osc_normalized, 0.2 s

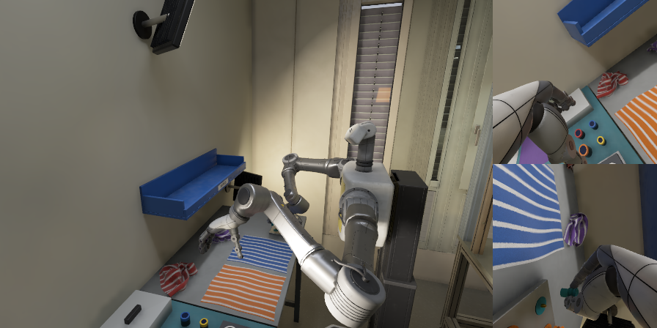R 481 -206 79, 31 -59 -75, 92 40 6, 4, tips 16 36 134, 17 66 135, 7 48 68, -11 46 60. L 489 465 315, 0 0 -100, -100 0 0, 104, tips 9 10 133, 25 -112 135, 7 -113 135, -11 -113 131. Base. Camera 159 1179 831, 31 -91 -28, -95 -32 -1

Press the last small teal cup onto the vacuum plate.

[-0.055, -0.030, -0.026, -0.107, -0.026, 0.031, 1.00, 0.000, 0.000, 0.000, 0.000, 0.000, 0.000, 0.000, 0.000, 0.000, 0.000, 0.000, 0.000, 0.000, 0.000, 0.000, 0.000, 0.000, 0.000, -1.00, 0.000, 0.000, 0.000, 0.000, 0.000, 0.000, 0.000, 0.000, 0.000, 0.000, 0.000, 0.000, 0.000, 0.000, 0.000]
